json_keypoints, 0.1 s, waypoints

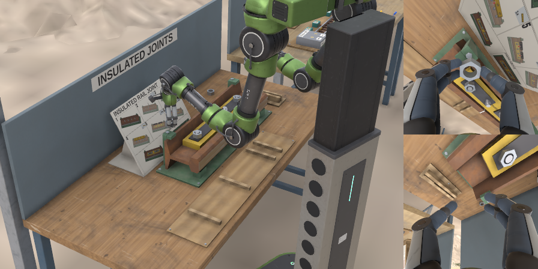R 633 -288 251, 31 0 -95, 17 98 5, 49, tips 0 -34 146, 12 33 147, -12 32 146. L 538 273 209, -3 3 -100, 91 -41 -3, 31, tips 0 23 145, 12 -24 146, -12 -25 146. Base. Camera -1096 1421 1415, 66 -53 -54, -63 -78 0
{"right": {"points": [595.8, -287.8, 365.0, 627.1, -322.4, 249.2, 638.9, -254.1, 252.7], "thumb": [0.0, -34.0, 145.7], "index": [11.5, 32.7, 146.6], "middle": [-11.5, 32.3, 146.2]}, "left": {"points": [540.8, 269.6, 329.1, 560.9, 262.3, 208.3, 514.6, 283.2, 210.0], "thumb": [0.0, 23.3, 144.6], "index": [11.5, -24.5, 146.4], "middle": [-11.5, -24.7, 146.2]}, "base": [0.0, 0.0, 0.000]}

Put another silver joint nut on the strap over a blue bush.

{"right": {"points": [596.1, -287.8, 365.4, 627.1, -322.5, 249.4, 638.4, -253.7, 252.8], "thumb": [0.0, -33.8, 145.5], "index": [11.5, 31.4, 146.5], "middle": [-11.5, 32.6, 146.2]}, "left": {"points": [549.4, 182.6, 326.8, 563.4, 174.6, 206.5, 532.6, 193.2, 207.1], "thumb": [0.0, 12.2, 140.8], "index": [11.5, -14.3, 143.5], "middle": [-11.5, -15.6, 143.7]}, "base": [0.2, 0.0, 0.000]}
